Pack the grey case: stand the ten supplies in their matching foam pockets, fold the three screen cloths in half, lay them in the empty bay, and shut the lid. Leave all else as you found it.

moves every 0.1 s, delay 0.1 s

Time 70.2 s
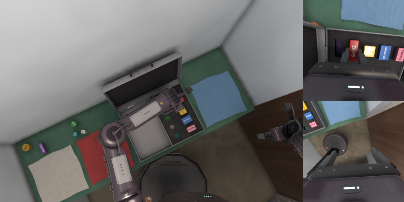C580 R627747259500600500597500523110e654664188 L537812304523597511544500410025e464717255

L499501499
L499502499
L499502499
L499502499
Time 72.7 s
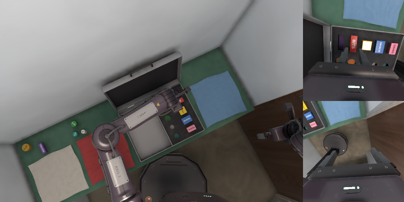C580 R627747259500600500597500523110e653664188 L532801301523597512546500411032e459711253

L462492481500487500500e467495482
L461495480500487500500
L461496479500488500500
L462496479500488500500
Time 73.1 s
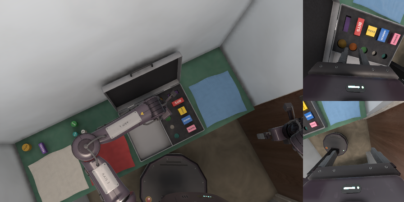C580 R627747259500600500597500523110e654664188 L516798293520597516563500422032e444709245

L462495479500488500500
L461495480500488500503
L461496480500487500500
L461496479499487500500e477500468
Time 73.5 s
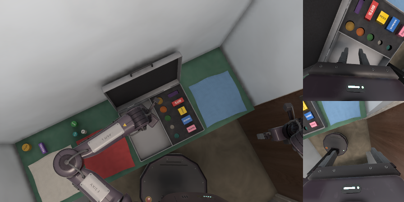C580 R627747259500600500597500523110e654664189 L499796285517596520576500435032e429710232

L462496479499488500500e478501466
L462496479500488500500e480504464
L462496479500488500500e481503460
L462496479500488500500
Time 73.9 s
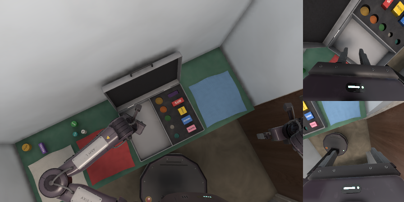C580 R627747259500600500597500523110e654664189 L481794276513597523587500451035e419711216

L461496479500488500500
L461496480500488500500
L461497481500488501500
L461498483500488501500
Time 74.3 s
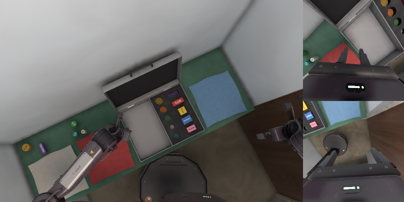C580 R627747259500600500597500523110e654664189 L464792267509596525595500468035e412714196

L459500485500489500500
L458502488500490500500
L458504489499491500500e502508473
L459503490500491500500
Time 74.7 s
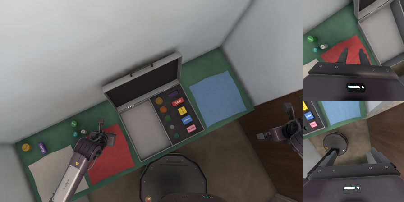C580 R627747259500600500597500523110e653664189 L445793262504596526599500484035e411717179

L459503490500491501500
L458503489500491501500
L458503489500491500500
L458503490500491500500e503504488
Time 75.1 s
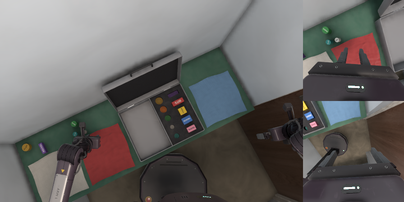C580 R627747259500600500597500523110e653664189 L427795258501597526600500498035e413720168

L458503490500491501500e503505490
L458503490500490501500e503504491
L459503490500490500500
L459504489500491500500
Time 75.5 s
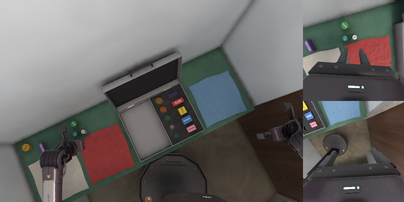C580 R627746259500600500597500523110e653664189 L407796254497597526599500512035e414722163

L459503489500491501500
L458502490500491501500
L459503489500491500500e499501503
L459503490500491500500e499502504
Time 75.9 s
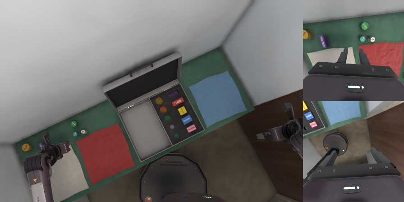C580 R627747259500600500597500523110e654664189 L389798249494597525597500526035e414721162

L459502490500491501500
L459502490500490501500
L459504489500490501500
L461507490500491500500
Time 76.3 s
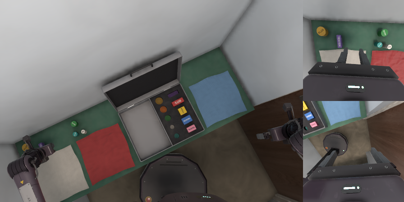C580 R626746259500600500597500523110e653664189 L370800245490597524592500540035e413720165

L466517493500492500500
L474527496500495501500
L485530498
L495529500
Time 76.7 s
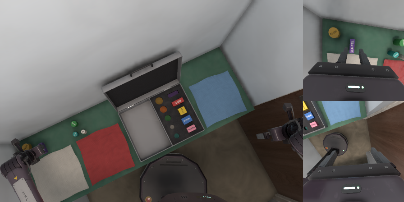C580 R626747259500600500597500523110e653664189 L356810243488597522588500548035e412719174

L500524501
L501517501
L501511500500499500500
L501508499
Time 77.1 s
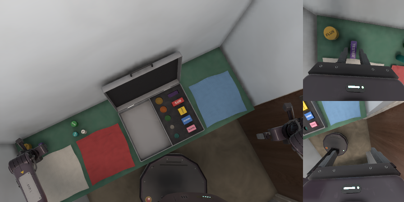C580 R627747259500600500597500523110e653664189 L355820244487597522587500548035e411719180

L501505500
L500503500
L501502499
L501501499
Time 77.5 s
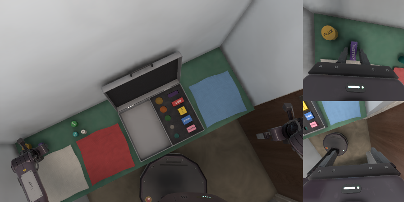C580 R626747259500600500597500523110e653664189 L355822244488597522587500549035e411718182

hold
hold
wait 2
L502498499
L503498499
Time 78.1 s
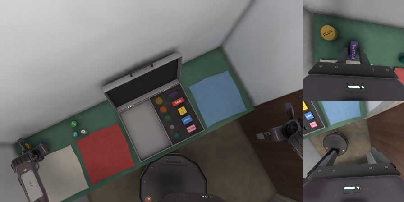C580 R626747259500600500597500523110e653664189 L355823244487597522587500549035e411718182

hold
hold
hold
L501498499501500500497
hold
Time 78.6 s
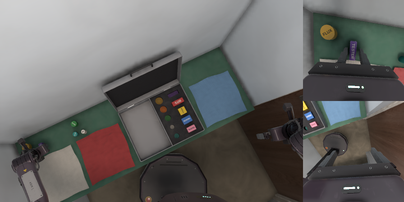C580 R626747259500600500597500523110e653664189 L355823244487597522587500549035e411718182

L501499499
hold
L501499499500500500497
hold
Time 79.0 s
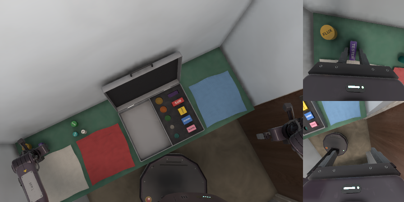C580 R626747259500600500597500523110e653664189 L355823244488596523587500549029e411719181

L501499499500500500497
hold
L501498499500500500497
hold
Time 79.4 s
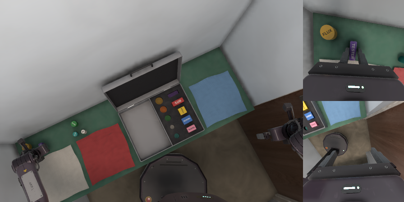C580 R626747259500600500597500523110e653664189 L355823244488597523587499549023e411719181

L501499499500500501497
L501499499
L501499499500500500497
hold
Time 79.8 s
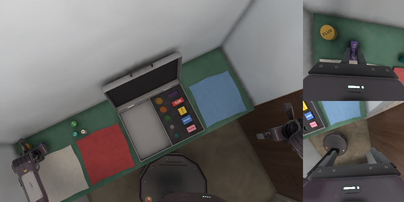C580 R626747259500600500597500523110e653664189 L355822244487596523587500549019e411719181

hold
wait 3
L502488498
L503476497e501496487
L506466496
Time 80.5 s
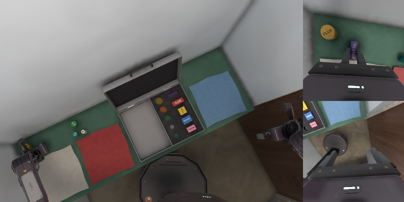C580 R626747259500600500597500523110e653664189 L356821244487597523587500549019e411718180

L510461495500501500500
L522465500500504500500
L534475505500507500500
L541485510500509500500
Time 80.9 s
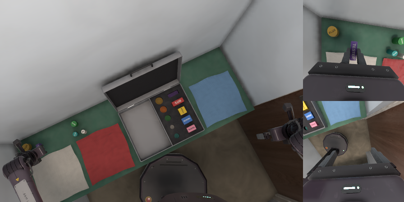C580 R627747259500600500597500523110e653664189 L361806243488596523588500547019e412717170

L543493511500509500500
L544496511500509499500e502502493
L545495510500509499500e501505496
L545495511500509500500
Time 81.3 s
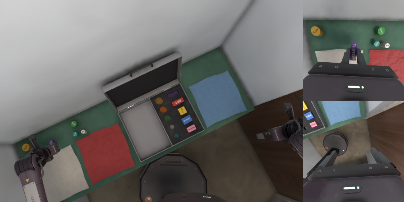C580 R627747259500600500597500523110e653664189 L379802248491597525594500534019e414717164

L544495511500509500500
L544496510500510500500
L544495511500510500500
L545495511500509499500
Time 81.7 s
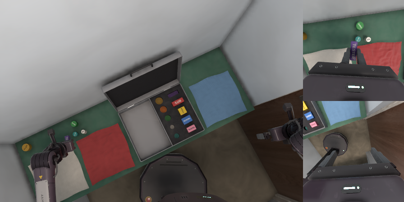C580 R627747259500600500597500523110e653664189 L398800252494597525598501520019e414718163

L545495510500509499500
L544495510500509500500e497501512
L544495511500509500500e497503516
L545495511500509500500
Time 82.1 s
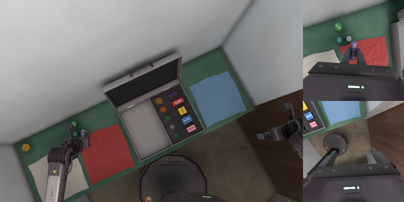C580 R627747259500600500597500523110e653664189 L418798257498597526600500507019e413717167

L544495511500509500500
L544496510500509499500
L544495510500510499500
L544495510500510500500
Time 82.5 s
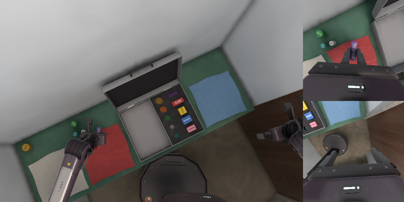C580 R627747259500600500597500523110e653664189 L438796263502597526600500493019e411717176

L544495510500509500500
L543496512500509500500
L542497515500510500500
L541498518500512499500
